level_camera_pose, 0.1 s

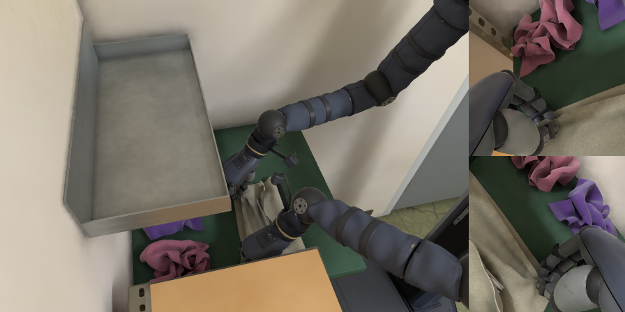R 8 804 543, -1 100 0, -84 -1 -55, 0, tips 15 44 121, 21 56 125, 4 53 122, -13 54 122, -28 56 109. L 45 803 356, -1 100 1, 92 0 39, 0, tips 15 -44 122, 19 -57 125, 4 -53 123, -13 -54 122, -28 -55 109. Camera 818, 0 76 64, 100 1 0
R502701386499600500416499445000t500500500i500500500m500500500r500500500l500500500 L511701339499600501592500539000t500500500i500500500m500500500r500500500l500500500

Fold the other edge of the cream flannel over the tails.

R502702386500600500416500445000t504524487i499483493m501496499r500499500l500499500 L511702339500600500592500539000t504474486i501518493m501505498r500501500l500501500
